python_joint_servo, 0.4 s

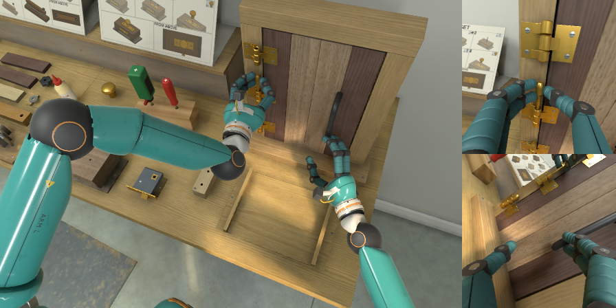R joints 43 51 -30 97 106 -3 -23, 645 -151 966, 78 63 3, 26 -36 89, 75, tips 0 -46 146, 12 45 146, -12 48 147. L joints 140 27 -130 95 -148 72 49, 692 32 1113, 99 11 -7, 11 -99 4, 9, tips 0 15 146, 12 -12 147, -12 -10 147. Torso joints 446. Base. Camera 179 -178 1714, 44 27 -86, 38 -92 -10
right.servo_j([0.750, 0.889, -0.525, 1.689, 1.842, -0.056, -0.402])
right.gripper.move(0.075)
right.move_thumb(0.000, -0.046, 0.146)
right.move_index(0.012, 0.045, 0.146)
right.move_middle(-0.012, 0.048, 0.147)
left.servo_j([2.438, 0.473, -2.267, 1.652, -2.590, 1.257, 0.852])
left.gripper.move(0.009)
left.move_thumb(0.000, 0.015, 0.146)
left.move_index(0.012, -0.012, 0.147)
left.move_middle(-0.012, -0.010, 0.147)
torso.move(0.446)
base.move(0.000, 0.000, 0.000)

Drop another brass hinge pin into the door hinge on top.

right.servo_j([0.759, 0.898, -0.540, 1.686, 1.846, -0.050, -0.390])
right.gripper.move(0.073)
right.move_index(0.012, 0.079, 0.140)
right.move_middle(-0.012, 0.011, 0.138)
left.servo_j([2.402, 0.456, -2.271, 1.645, -2.615, 1.279, 0.875])
left.gripper.move(0.000)
left.move_thumb(0.000, 0.011, 0.144)
left.move_index(0.012, -0.008, 0.146)
left.move_middle(-0.012, -0.008, 0.146)
